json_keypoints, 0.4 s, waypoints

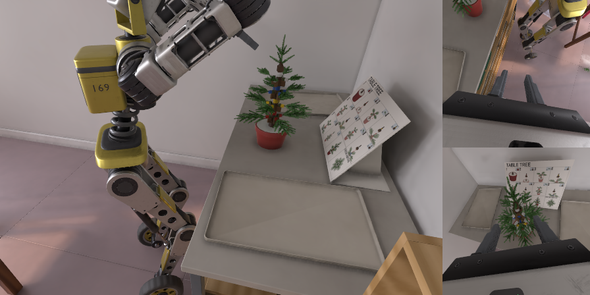R 412 -26 1192, 79 -7 -61, -9 -100 -1, 70. L 396 431 1110, -20 -46 -87, -92 40 1, 36. Base. Camera 58 -858 1376, 24 79 -56, 96 -29 1
{"right": {"points": [317.1, -17.7, 1265.4, 415.7, 18.6, 1192.0, 407.3, -70.9, 1191.5]}, "left": {"points": [420.5, 486.1, 1213.5, 370.3, 442.6, 1109.7, 421.9, 420.2, 1109.3]}, "base": [0.0, 0.0, 0.000]}

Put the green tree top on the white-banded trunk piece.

{"right": {"points": [311.1, -17.1, 1270.8, 409.4, 19.3, 1197.1, 401.1, -70.2, 1196.5]}, "left": {"points": [420.5, 486.0, 1213.4, 370.6, 442.3, 1109.5, 422.3, 420.1, 1109.3]}}
